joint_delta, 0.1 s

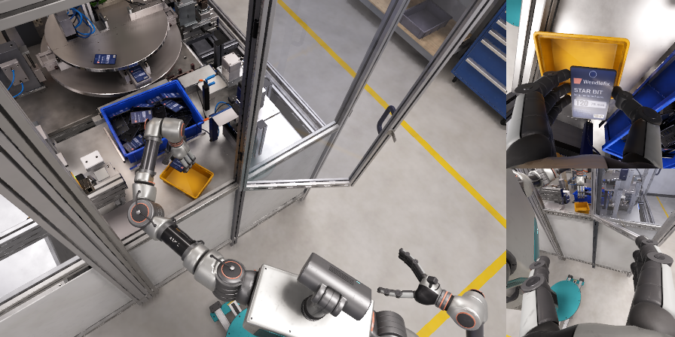R joints 148 120 -113 144 -45 68 -123, 258 -253 1273, 35 86 -37, 93 -35 7, 126, tips 0 -75 145, 23 74 147, 0 74 147, -23 74 147. L joints 66 73 -47 67 -103 108 66, 510 623 1076, -5 -4 -100, 24 97 -5, 61, tips 0 41 145, 23 -38 147, 0 -38 146, -23 -37 147. Torso joints 745. Base. Camera -173 216 2465, 48 6 -88, 29 -95 9

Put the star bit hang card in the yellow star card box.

R499489494501495489504500 L501494498486496498491485t500497500i500502500m500501500r500502500 B480473500
